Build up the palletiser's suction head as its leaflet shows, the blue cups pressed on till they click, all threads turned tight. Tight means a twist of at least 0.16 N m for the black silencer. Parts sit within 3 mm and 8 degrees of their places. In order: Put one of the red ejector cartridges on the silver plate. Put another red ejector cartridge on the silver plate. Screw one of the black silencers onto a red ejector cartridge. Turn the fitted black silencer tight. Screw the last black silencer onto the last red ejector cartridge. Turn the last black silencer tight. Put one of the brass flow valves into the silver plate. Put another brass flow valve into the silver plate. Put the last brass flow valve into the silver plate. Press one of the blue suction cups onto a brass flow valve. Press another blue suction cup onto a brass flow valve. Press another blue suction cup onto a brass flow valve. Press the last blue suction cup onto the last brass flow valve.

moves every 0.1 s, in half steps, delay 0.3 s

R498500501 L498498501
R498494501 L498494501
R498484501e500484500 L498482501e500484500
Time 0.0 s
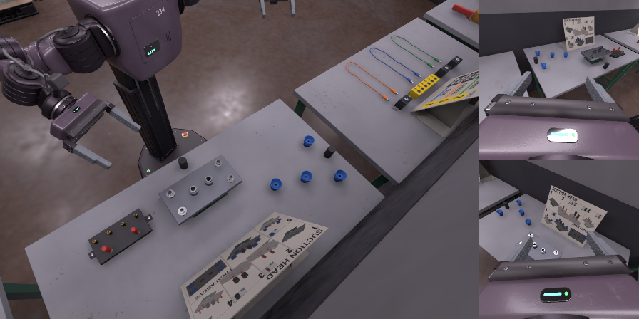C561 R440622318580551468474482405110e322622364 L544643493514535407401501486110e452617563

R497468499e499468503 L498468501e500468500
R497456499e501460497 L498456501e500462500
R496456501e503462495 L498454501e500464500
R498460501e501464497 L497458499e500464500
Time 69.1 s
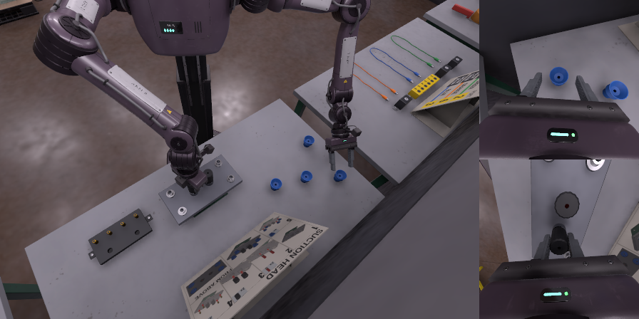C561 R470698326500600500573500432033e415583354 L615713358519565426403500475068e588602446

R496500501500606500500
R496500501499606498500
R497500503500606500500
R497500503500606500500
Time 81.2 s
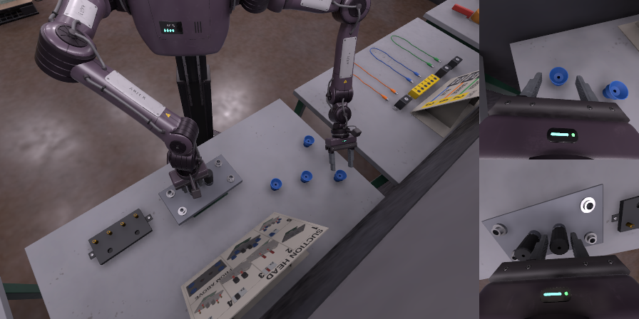C561 R470699326500600500417500444045e413587353 L615713358519565426403500475068e588602445

R498500501500398500500e506506500
R497500503500398500500e509502501
R497498503499398498500e504502501
R497498503499398498500
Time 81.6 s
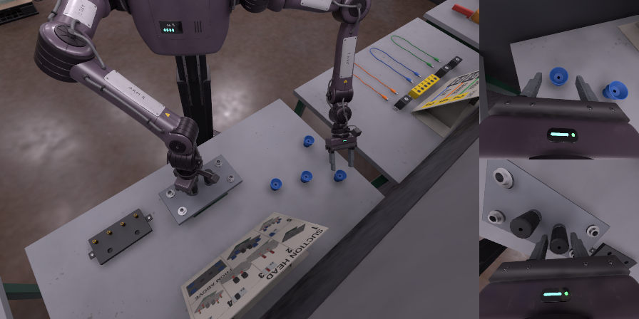C561 R470699326500600500481500402045e413587353 L615713358519565426403500475068e588602445

R496498501500398500483
R499498503500398500500
R499498503500406500500
R498498501500442500500
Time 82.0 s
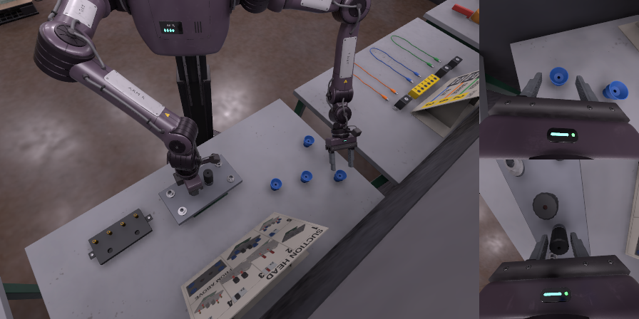C561 R470699326500600500556500417045e413586354 L615713358519565426403500475068e588602445

R498498501
hold
R498498501500500500500
hold
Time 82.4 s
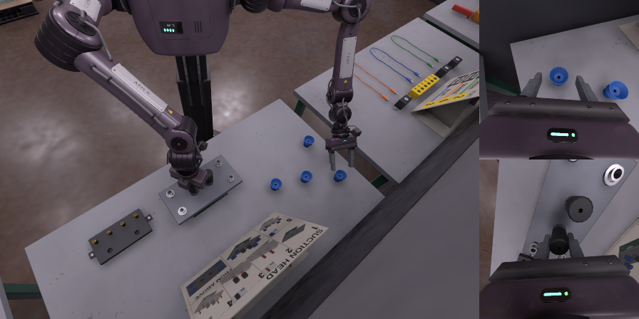C561 R470699326500600500594500467033e418581355 L615713358519565426403500475068e588602445

hold
R498498501500544500500
R498498501500588500500
R498498501500602500500
R498498501500604500500
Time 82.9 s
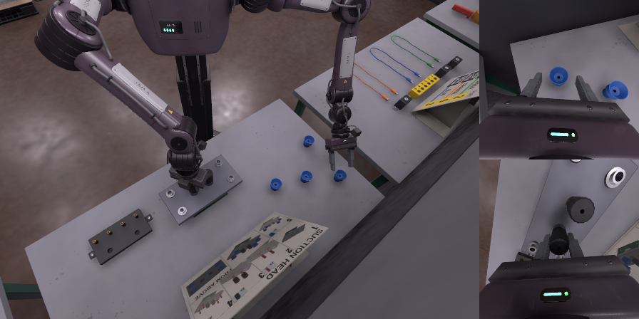C561 R470699326500600500595500468033e418581355 L615713358519565426403500475068e588602445

R498498501498604501500
R498498501500604500500
R498498501500604500500
R499498503500602500500
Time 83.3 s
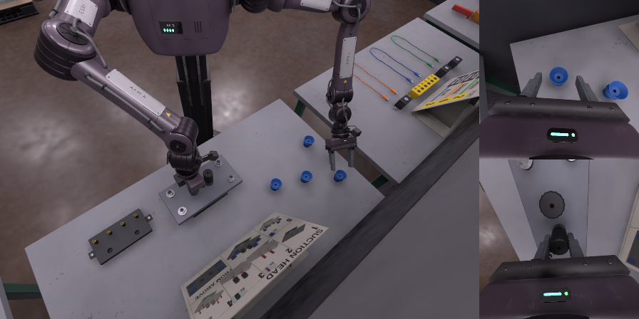C561 R470699326500600500550500413033e413587354 L615713358519565426403500475068e588602445

R499498503500602500500
R499498503500604500500
R499498503500604500500
R499498503500602500500
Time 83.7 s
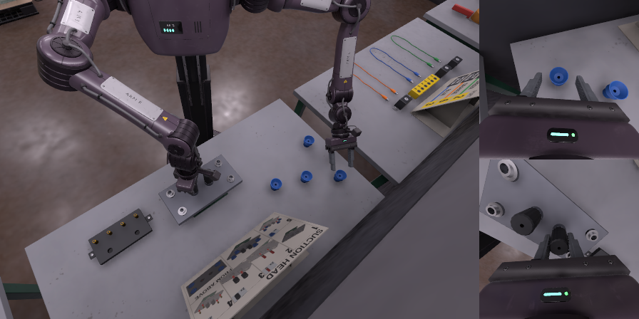C561 R470699326500600500474500403033e409594353 L615713358519565426403500475068e588602445

R499498503500602500500
R499498503500598500500
R499498503500578500500
R499498503500558500500
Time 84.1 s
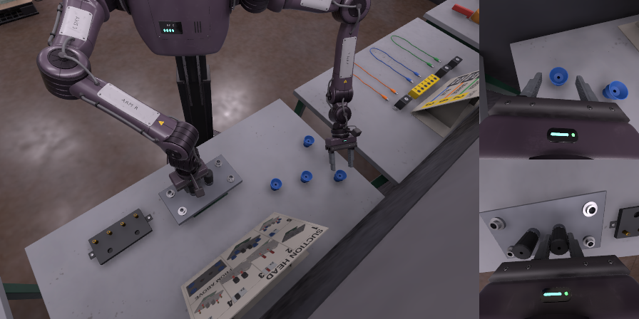C561 R470699326500600500413500451033e407601353 L615713358519565426403500475068e588602445

R499498504500548500500
R499498504500544500500
R499498504500528500500
hold
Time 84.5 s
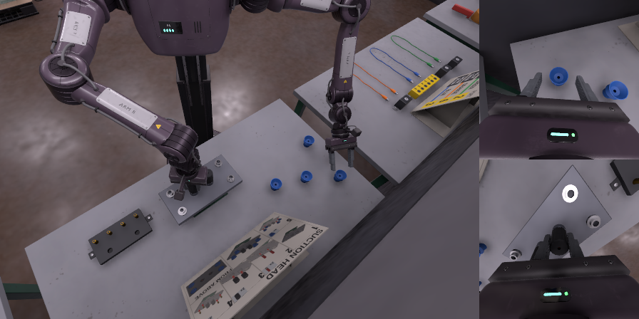C561 R469699326500600500400500509032e405605353 L615713358519565426403500475068e588602445

hold
R499498504500502500513
hold
hold
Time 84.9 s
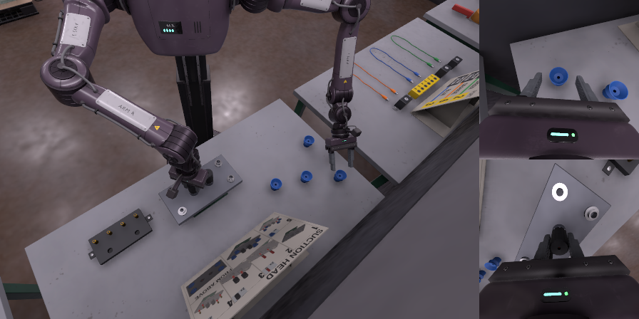C561 R469699326500600500404500528033e405607353 L615713358519565426403500475068e588602445

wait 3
R499498503500502500500
hold
hold
R497500503
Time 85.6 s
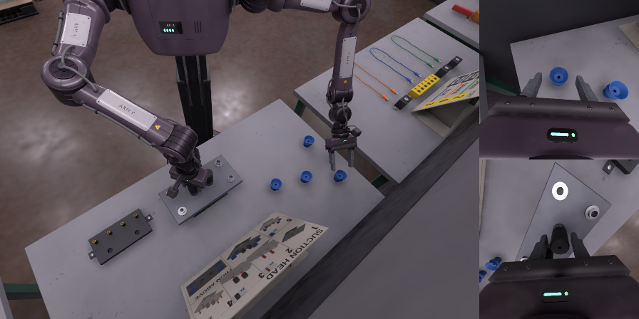C561 R470699326500600500404500529046e405607353 L615713358519565426403500475068e588602445

hold
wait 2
R497470503e503470497
R493444498499500498482e499440492
R471448474496498499500e486432496
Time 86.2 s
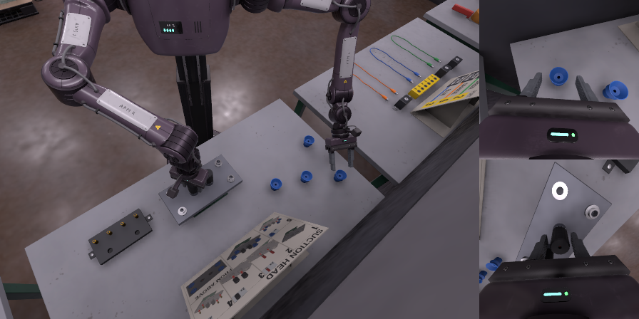C561 R470699326500600500404500529046e405607353 L615713358519565426403500475068e588602445

R443468453491496499500e467452496
R428490435482490497500e450478501
R421514425474486498500e440504503
R418526423470484497500
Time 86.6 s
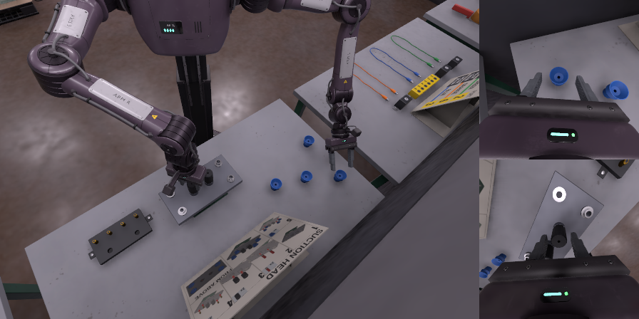C561 R467691323500600499404501529046e403597352 L615713358519565426403500475068e588602446

R418526428468484498500
R416524435466484498500
R413526440466486500500
R407528446466486500500
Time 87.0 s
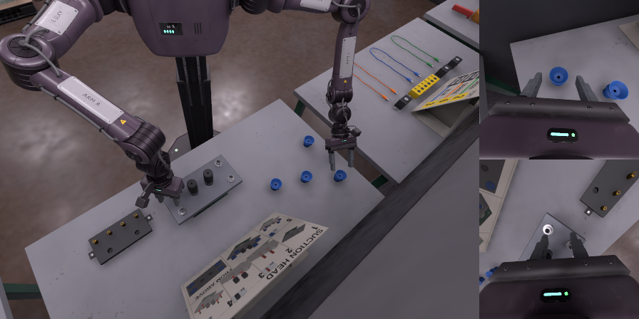C561 R451693307503598482402507519036e389595354 L615713358519565426403500475068e588603446

R404528455466484500500
R398528466467486502500
R396526477467486502500
R396526485467486502500e427532553
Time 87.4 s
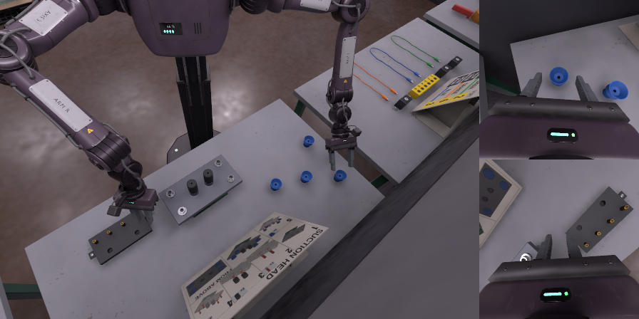C561 R433699293507591459401510505028e374597358 L615713358519565426403500475068e588603446

R396526491468488504500e431546560
R396528496466490505500e445546558
R405528497468490504500e461542548
R430526497478492503500e483532526
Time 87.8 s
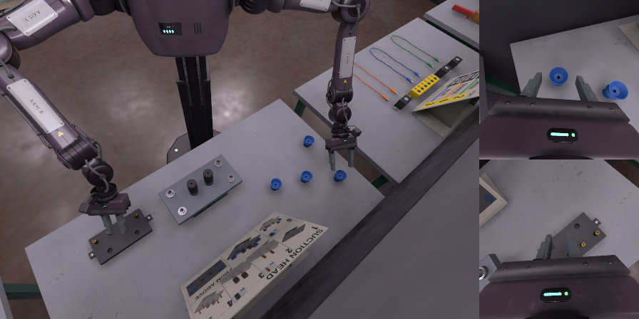C561 R410705287511579439401507492028e357602368 L615713358519565426403500475068e588603446

R458522499486496502500e500522506
R484512501
R497504503498498501500
hold
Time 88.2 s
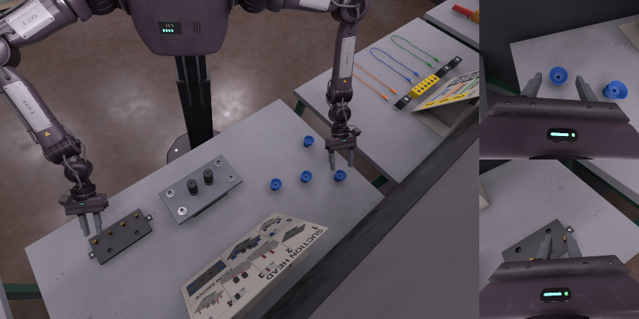C561 R391711285513564425401501484028e348610378 L615713358519565426403500475068e588603445

hold
hold
hold
R500500500
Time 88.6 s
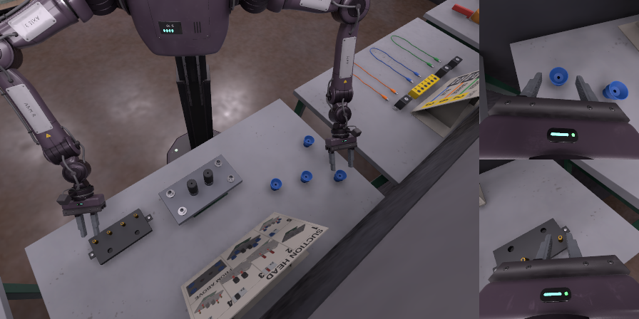C561 R389713285513562423401500483028e348611378 L615713358519565426403500475068e588603445

hold
R501500502
hold
hold
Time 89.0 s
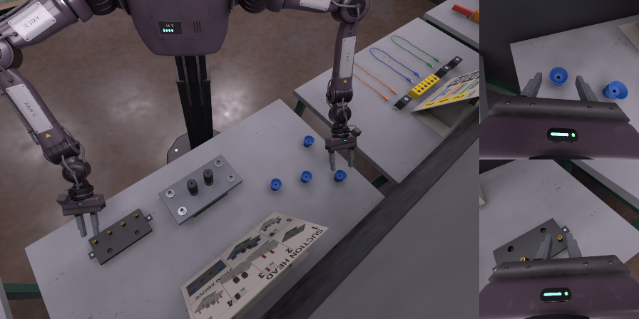C561 R388713285513562423401500483028e348611378 L615713358519565426403500475068e588603445

hold
R499516490
R499534477500500500472
R501536477
R501526483
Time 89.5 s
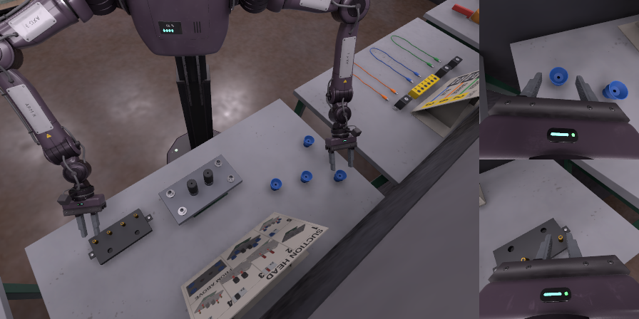C561 R389713285513562423401500483028e348611378 L615713358519565426403500475068e588603445

R500512494
hold
hold
hold
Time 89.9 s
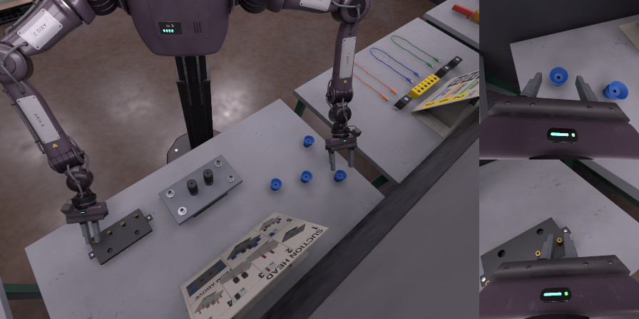C561 R389720280513562423401500483011e354617374 L615713358519565426403500475068e588603445

hold
R499484503
R503466503
R526452510500496500500
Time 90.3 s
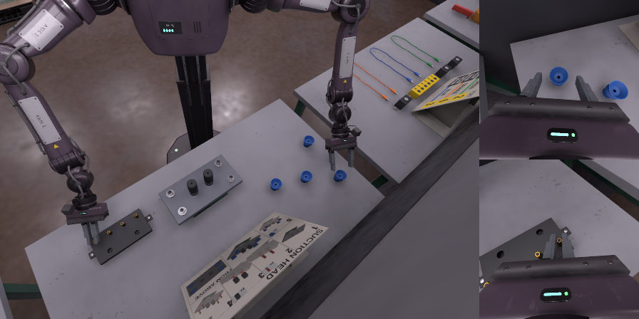C561 R389720280513562423401500483010e354617374 L615713358519565426403500475068e588603445

R555450522502490499500
R577454530502484499500
R590460532502480499500e503480491
R595466532500478500500e508480487
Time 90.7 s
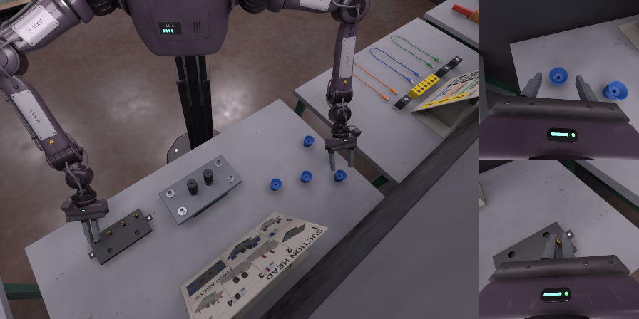C561 R393713282515563423402500481010e351613375 L615713358519565426403500475068e588603445

R596468532500478500500
R597468534502478499500
R596468536502478499500
R596468536500478500500
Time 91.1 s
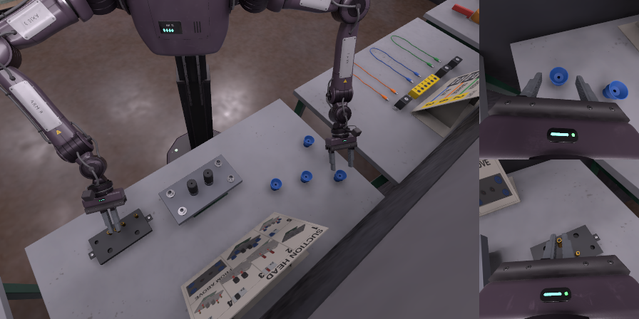C561 R413705289526563427406500466010e351608375 L615713358519565426403500475068e588602445

R595470534497478499500
R597470534499476498500e531492473
R595474534499476498500e533492472
R593478535497478499500e539496471
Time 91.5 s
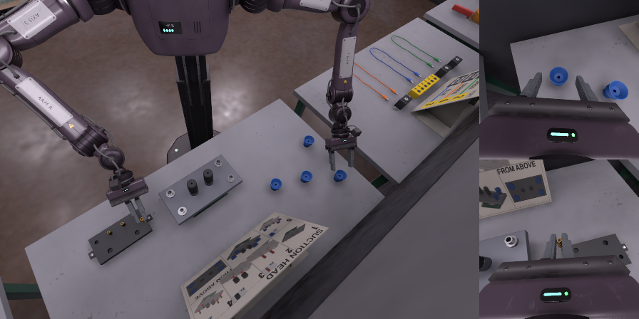C561 R435698296538564433413500451010e354606372 L615713358519565426403500475068e588602445

R584486534497482499500
R555500522499488498500
R527514512
R508512506
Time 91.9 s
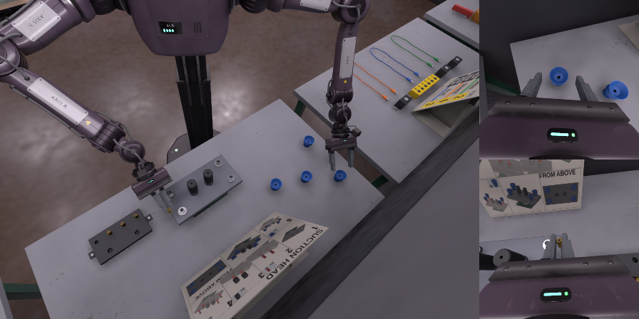C561 R457693304549563439423500437010e361605366 L615713358519565426403500475068e588602445

R499504503
hold
hold
hold
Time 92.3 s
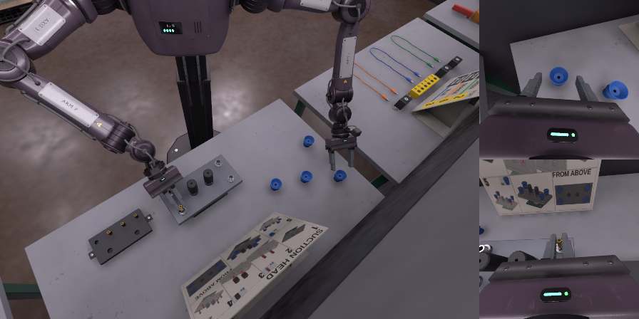C561 R463695306552562441425500434010e365607363 L615713358519565426403500475068e588602445

R498502501
R498504501
R496506501
R496508501
R497510503
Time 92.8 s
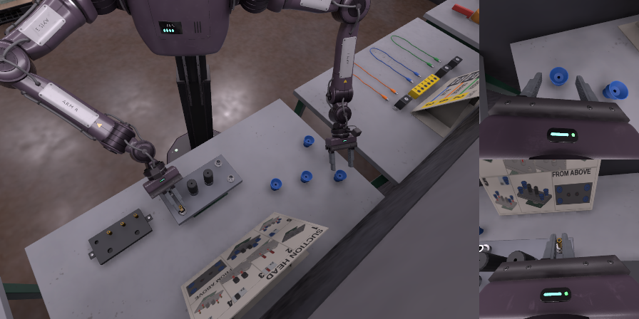C561 R463696306552562441425500434010e365607363 L615713358519565426403500475068e588602445

R499510503
R499510503
R498508501
R496508501
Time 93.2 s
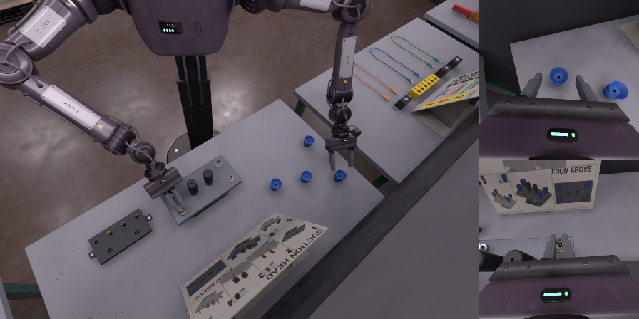C561 R463698306552562441425500434010e366608363 L615713358519565426403500475068e588602445

R497508503
R499510503
R499510503500500500516
hold
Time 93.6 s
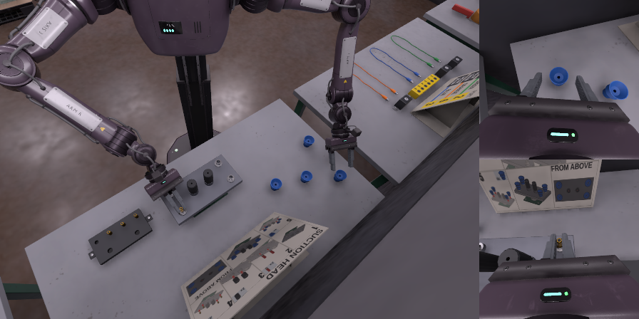C561 R463700305552562441425500434010e367610363 L615713358519565426403500475068e588602445

hold
hold
R496498501
hold
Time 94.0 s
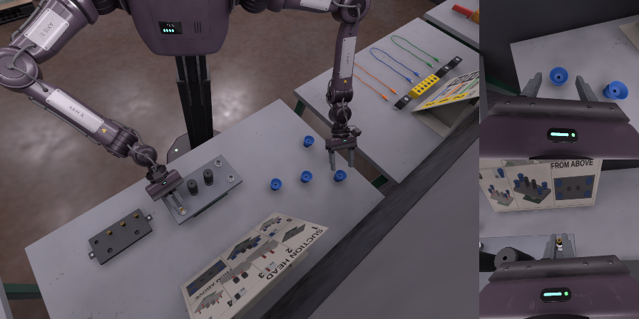C561 R463702306552562441425500434013e368611363 L615713358519565426403500475068e588602445

hold
hold
R487474511
R472454517500502500500
R437468508500508500500
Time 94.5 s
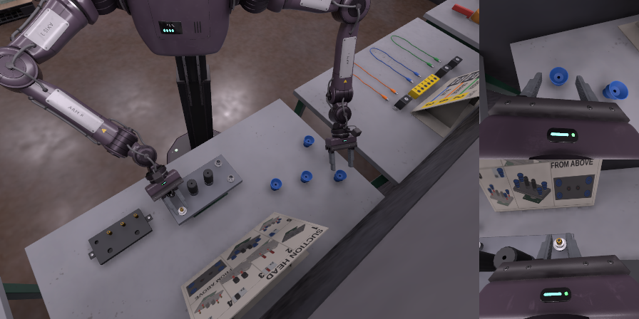C561 R463702306552562441425500434026e367611363 L615713358519565426403500475068e588602445

R403494492501516502500
R387512482503520501500e457488531
R390522477502524499500e464498531
R392528472500526500500e466518536
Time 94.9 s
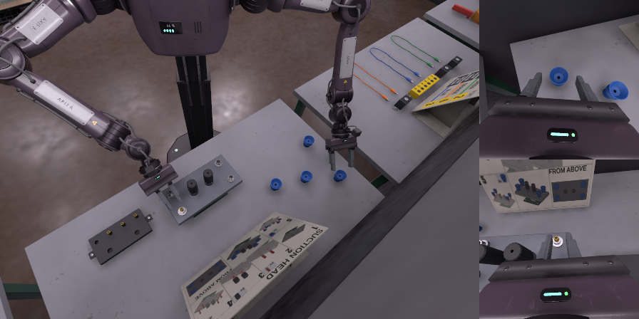C561 R456696307550562440423500436026e360607367 L615713358519565426403500475068e588602445

R391532474501526502500
R391532474501526502500
R393530474498526501500
R395532475497526499500
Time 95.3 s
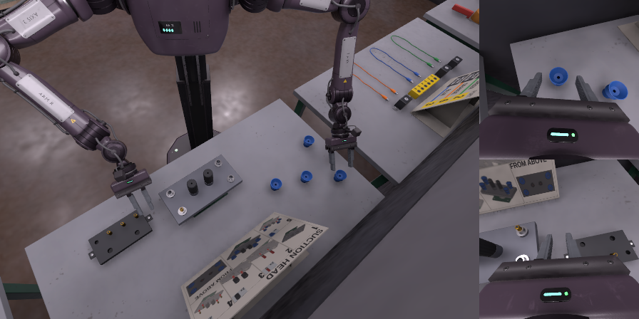C561 R432700302538563433413501451026e351607375 L615713358519565426403500475068e588602445

R403534479497524499500
R430532485498516501500
R457524491500510500500
R480512498
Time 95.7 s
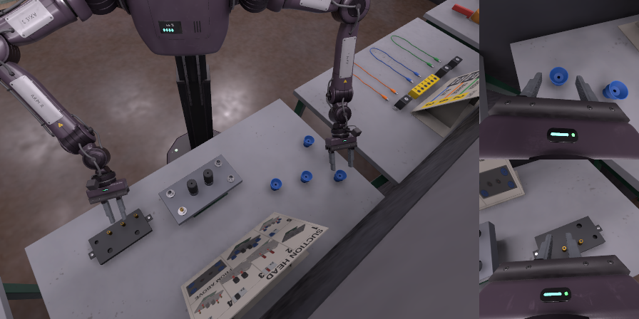C561 R408707296524563426405500469026e346610380 L615713358519565426403500475068e588602445

hold
R499500503
hold
R500502500
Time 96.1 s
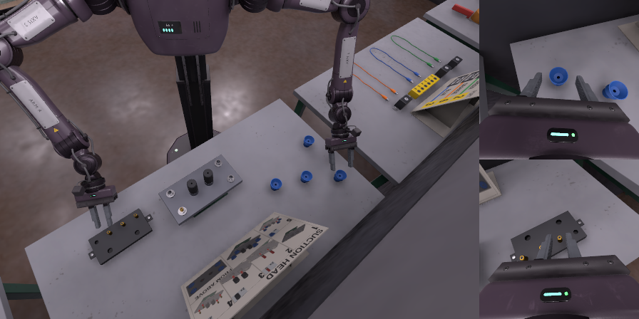C561 R398713293518563424403500477026e346612381 L615713358519565426403500475068e588602445

R503516491
R504532480500500500474
R503534478
R503528484e525518481
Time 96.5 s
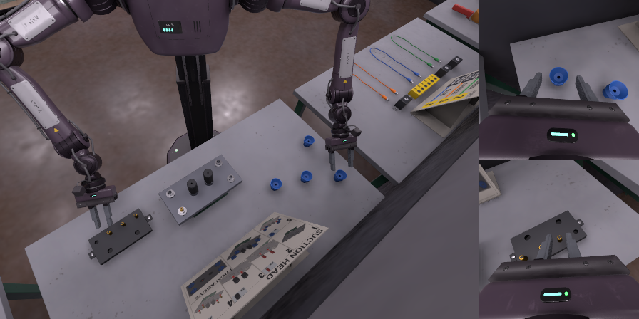C561 R398713293518563424403500477026e347612381 L615713358519565426403500475068e588602445

R500514494e517508486
R498502501
hold
hold
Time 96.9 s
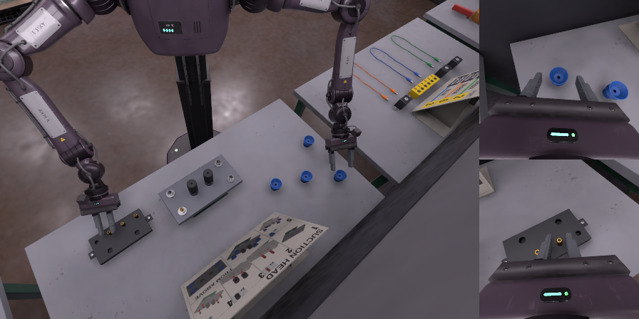C561 R399720288518563425403500477026e352617376 L615713358519565426403500475068e588603445

hold
hold
hold
hold
